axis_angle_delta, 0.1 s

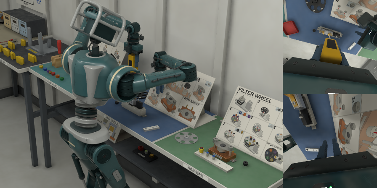R 410 -74 151, 1 0 -100, 100 0 1, 18. L 328 67 296, 0 0 -100, 6 -100 0, 42. Base. Camera -1164 -1773 1193, 59 69 -42, 77 -64 1

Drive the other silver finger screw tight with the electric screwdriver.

right position: 0.0 0.1 0.0
left position: 0.0 2.5 0.6; rotation: -0.15 -0.16 -0.98 1.5; gripper: 3.2
base: 0.0 0.0 0.0
